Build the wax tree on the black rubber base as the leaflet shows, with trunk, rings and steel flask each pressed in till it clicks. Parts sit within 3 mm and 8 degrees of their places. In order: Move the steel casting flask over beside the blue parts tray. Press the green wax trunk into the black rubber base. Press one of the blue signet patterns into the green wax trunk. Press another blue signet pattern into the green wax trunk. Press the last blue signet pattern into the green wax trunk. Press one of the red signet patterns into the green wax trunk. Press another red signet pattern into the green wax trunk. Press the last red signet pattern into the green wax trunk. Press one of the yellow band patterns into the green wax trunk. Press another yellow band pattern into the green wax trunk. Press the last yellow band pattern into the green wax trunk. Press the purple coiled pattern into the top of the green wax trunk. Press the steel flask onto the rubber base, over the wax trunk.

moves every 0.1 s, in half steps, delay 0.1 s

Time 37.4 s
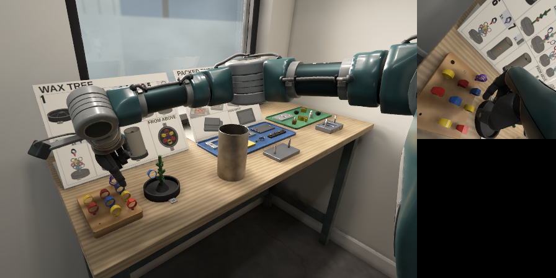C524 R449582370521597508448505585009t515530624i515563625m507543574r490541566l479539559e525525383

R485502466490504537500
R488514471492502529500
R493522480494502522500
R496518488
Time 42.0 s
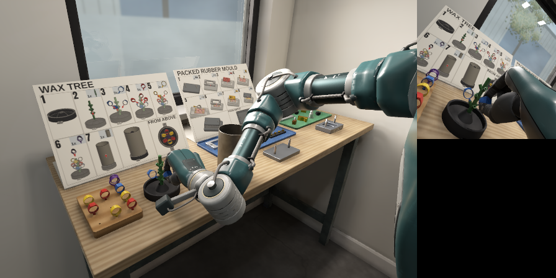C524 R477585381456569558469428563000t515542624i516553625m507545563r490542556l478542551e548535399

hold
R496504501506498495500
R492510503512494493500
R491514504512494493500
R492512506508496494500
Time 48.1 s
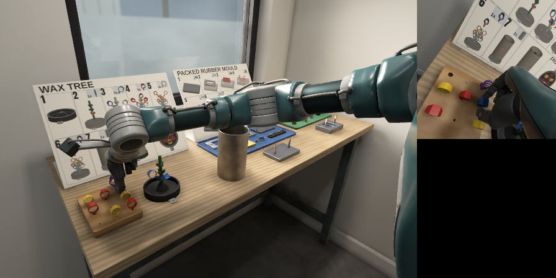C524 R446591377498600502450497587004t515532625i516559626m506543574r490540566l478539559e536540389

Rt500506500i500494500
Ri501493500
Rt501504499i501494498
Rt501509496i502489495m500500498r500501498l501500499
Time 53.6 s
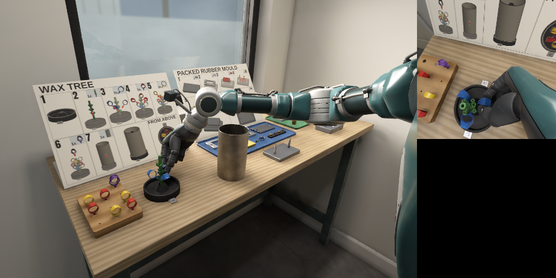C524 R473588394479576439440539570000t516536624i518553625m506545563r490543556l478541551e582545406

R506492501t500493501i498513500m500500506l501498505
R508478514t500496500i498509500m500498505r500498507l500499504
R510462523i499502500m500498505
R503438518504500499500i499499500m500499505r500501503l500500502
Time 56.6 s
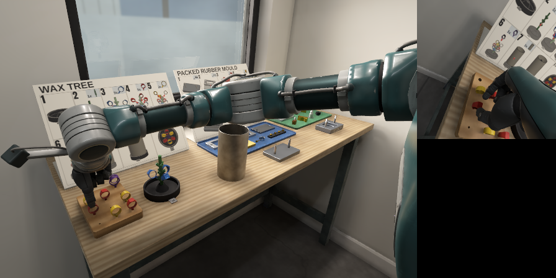C524 R437587358498600502450498587008t516530624i515564625m506544574r490540566l478539560e523535377

R500522500
R500514497
hold
hold
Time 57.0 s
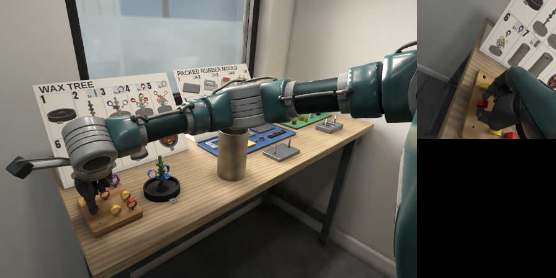C524 R437591358498600502450498586008t516530624i515564625m506544574r490540566l478539560e524536377

hold
Rt499503500i500496500
hold
Ri500496500
Rt500503500i500496500
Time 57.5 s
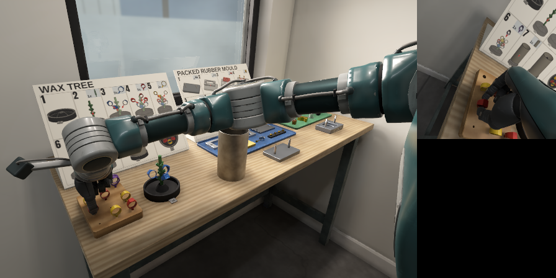C524 R437591358498600502450498586004t515533624i516560625m506544574r490540566l478539560e524536377

Ri500496500
Rt500503500i500495500
Rt500503500i501495500
Rt500503501i501495500
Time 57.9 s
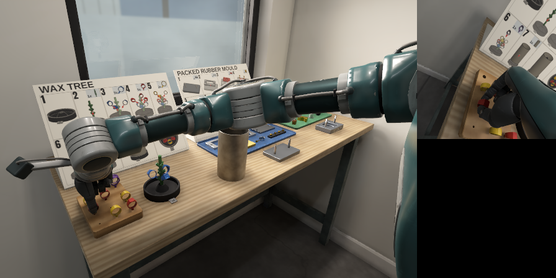C524 R437591358498600502450498586000t515536624i516555626m506544574r490540566l478539560e524536377

Rt500503501i501496500
Rt500504500
Rt500502499
Rt501507497i501492497m500500499r500500499l501500499
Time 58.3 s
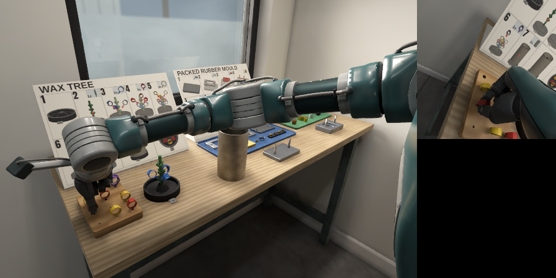C524 R437591358498600502450498586000t515538625i517552626m506544574r490540566l478539560e524536377

Rt501511496i502487495m500500497r500500497l501500497
R502486499t501514495i502486494
R502462499502500499500m500500497r500500497l501500497
R510452503509500496500m500500497r500500497l501501497
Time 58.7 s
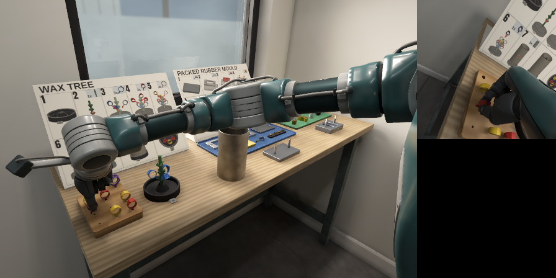C524 R437587358498600502450497586000t514539624i517550625m506544571r490540563l479539557e524535377

R524462509522502489500m500500497
R534476515529502486500m500500497r500500497l500500498e490474497
R535486516532502483500m500500497l500500498e487474492
R535490516532502483500m500500497r500501497l500500498
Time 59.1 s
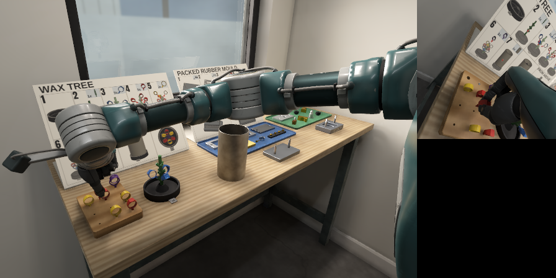C524 R443581362507598520450486585000t514539624i517550625m506544567r490540559l479539554e522529377

R536490515534502482500m500500497l500501498
R536490515532502483500m500500497r500501498
R536492515532502483500r500501498l500501499
R536492518532502483500m500501498l500501499
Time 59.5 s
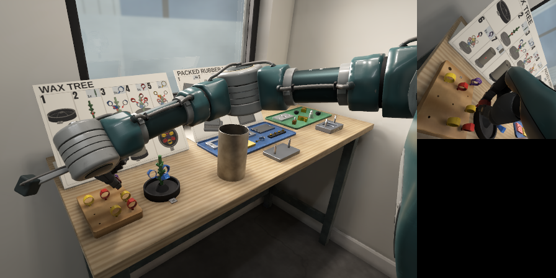C524 R451579366519589542449473581000t514539624i517550625m506544564r490541557l479540552e520527376

R536492518534502482500r499501499e490478490
R535492516533502480500r499502499l500501499e482454483
R535492516532502483500e475434474
R537494520532502483500e473430468
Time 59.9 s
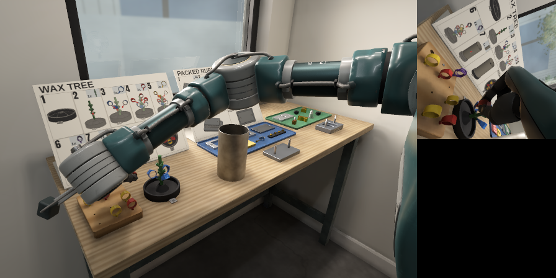C524 R459577371530574561445461574000t514539624i517550625m506545563r490543556l478542551e517519373

R540496523532504483500
R535504526526504485500
R528514531519502488500e493490488
R519518526511500494500e495500494
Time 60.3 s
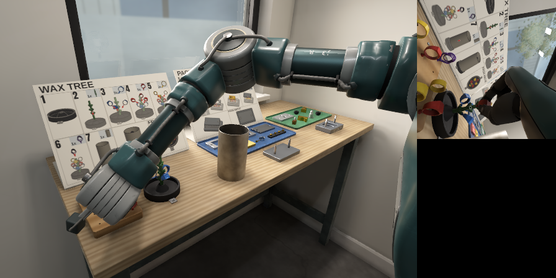C524 R466578377538557573442453567000t514539624i517550625m506545563r490543555l478542551e514511368

R511510512e497504500
Re500506500
hold
hold
R498506504506502498500
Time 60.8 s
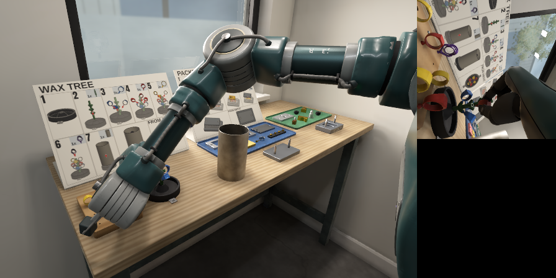C524 R468579379538556574441453566000t514539624i517550625m506545563r490543555l478542551e514512368

R498510507511502494500e489510478
R499514508509500496500
R502510509
R505508506
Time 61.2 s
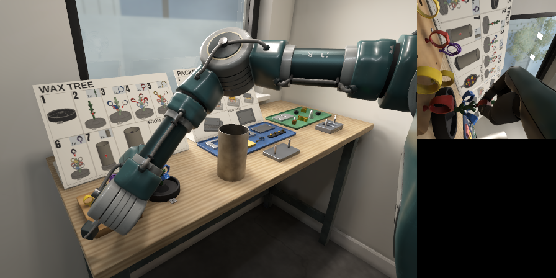C524 R467581381540551577441451564000t514539624i517550625m506545563r490543555l478542551e513514366

hold
Ri502488495
R503500500
hold
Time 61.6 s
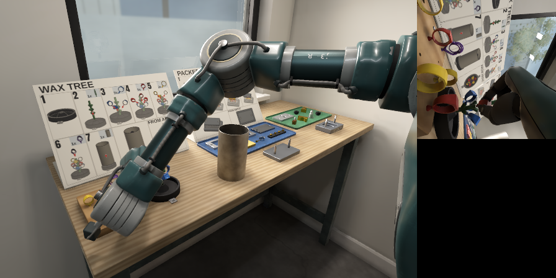C524 R468582382540551577441450563000t514539624i517550625m506545563r490543555l478542551e513514366

R501494494
R498490491
R498492491
hold
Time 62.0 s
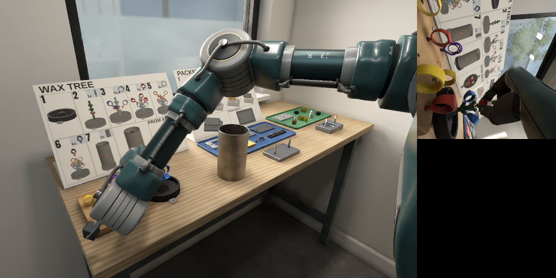C524 R467581381540551576441451564000t514539624i517550625m506545563r490543555l478542551e513513366

hold
hold
R503500500503502498500
R502502503505502496500
R504506505
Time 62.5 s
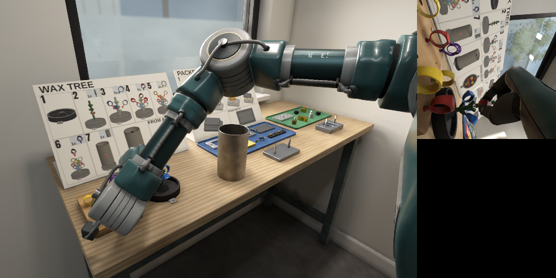C524 R468581381541549577441451563000t514539624i517550625m506545563r490543555l478542551e512514365

R505506506502500499500
hold
hold
hold
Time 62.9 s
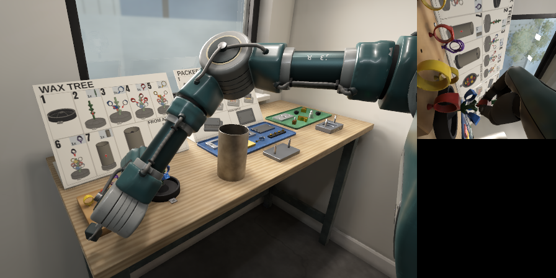C524 R468582382542548577440450563000t514539624i517550625m506545563r490543555l478542551e513515365

R501504502
R504506505
R504506505
hold
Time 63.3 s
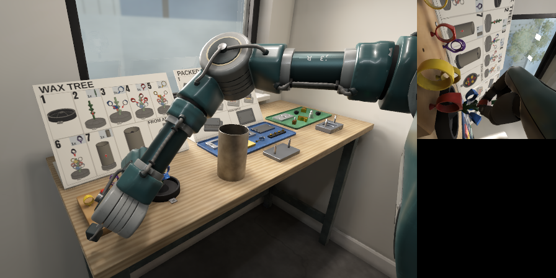C524 R468582383541548577440450563000t514539624i517550625m506545563r490543555l478542551e513515366

hold
R502500499
R500498497
hold
R500498497
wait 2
Rt501507498i501494498
R502500499t500501500i500499500
Rt500499500i500501500
Rt500498500i500501500
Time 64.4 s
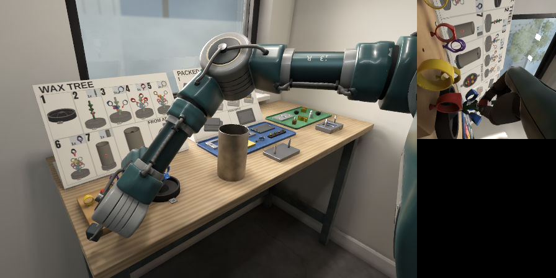C524 R468582383541548577440450563000t514538624i516553626m506545563r490543555l478542551e513515366

Rt500498500i500501499
R503500498t501498500i500503500
R504500495t501492500i498514500m500499504r500498504l500499503
R503496490t502491500i498517499m500499506
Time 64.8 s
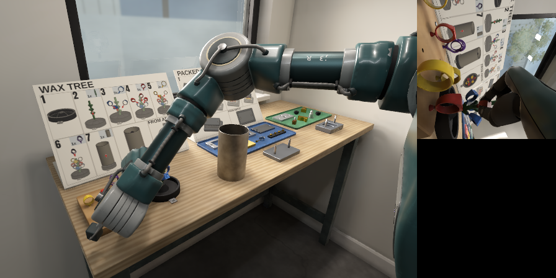C524 R468582383542548577440451563001t514534624i516556627m506545563r490543556l478542551e513515366

R496480475t501494500m500500506r500498507l501498506e489480478
R488466464498500501500t501498500i499508497m500500502r500500504l501500503e487466470
R481468462488500507500t500502500i500501499m500500502r500500504l500501503e495470486
R476482468475498514500i500496501m500500502l500500502e508490517
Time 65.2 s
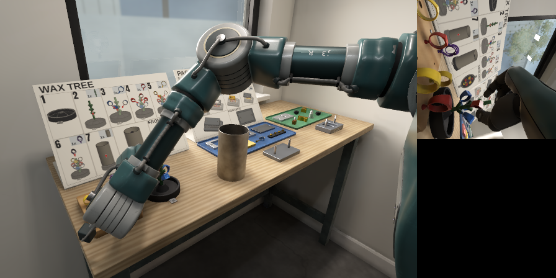C524 R466578376540552576441452565012t515529624i515568623m507544569r490541563l478541556e511510362

R476492478466498518500i500495502r500500502e519510543
R477500482464498519500m500500502r500500502e523526550
R478504484464498519500m500500502l501500501
R475502486466498518500m500500502r500499501l501500501
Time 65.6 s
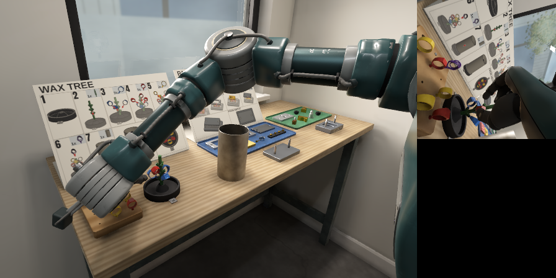C524 R460578372531573560446461575008t515530624i515563626m507544571r490541565l478540558e516513371

R473500490466498518500m500500502r500499501
R472502493464498519500l500499501
R468504497464498519500m499500502
R466504501466498518500e524518532
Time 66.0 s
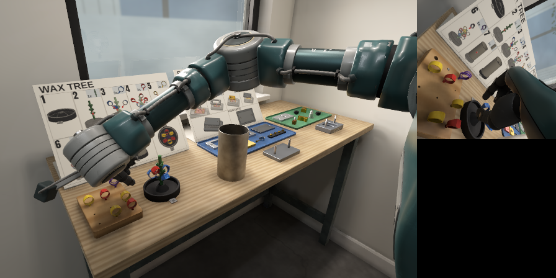C524 R453579370520590540449474582008t515530624i515563625m506544574r490540566l479539559e520513377

R462504503466498518500m500500501e527528532
R461506504464498519500
R459506508464498519500
R459508508467498520500
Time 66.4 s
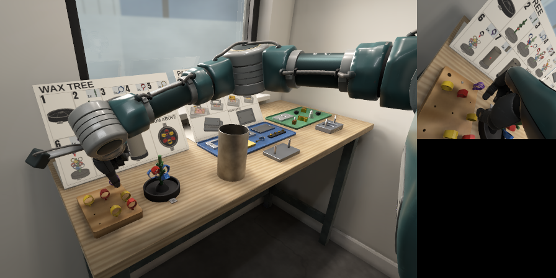C524 R444581371507598516451489586008t515530624i515563625m507544574r490540566l478539560e524518383

R468518507472498516500
R477526502481498512500
R490520500489498506500
hold
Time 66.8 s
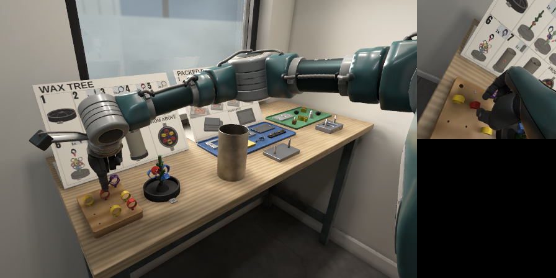C524 R439585372499600501450498587008t515530624i515563625m507544574r490540566l478539560e527522385

hold
R500498497
R500500497
R499512496501500502500
R499524496
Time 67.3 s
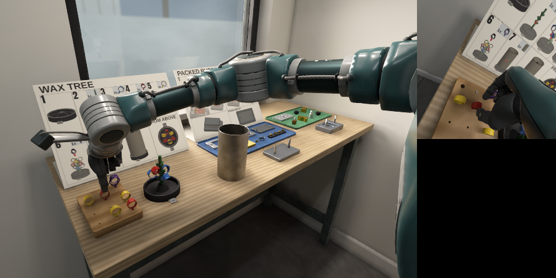C524 R439585372498600501450498586008t515530624i515563625m507544574r490540566l478539560e527523385

R500530497
R499524498
R500516497500498500500
hold
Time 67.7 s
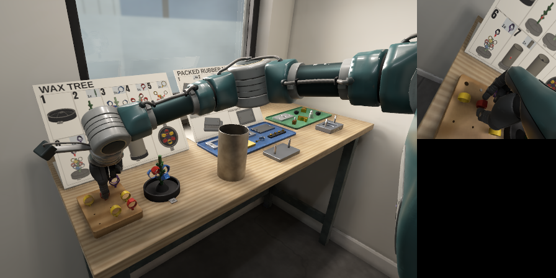C524 R438591371498600501450498586008t515530624i515563625m507544574r490540566l478539560e527526384

hold
hold
Rt500504500i501495500
hold
Rt500504500i501495500
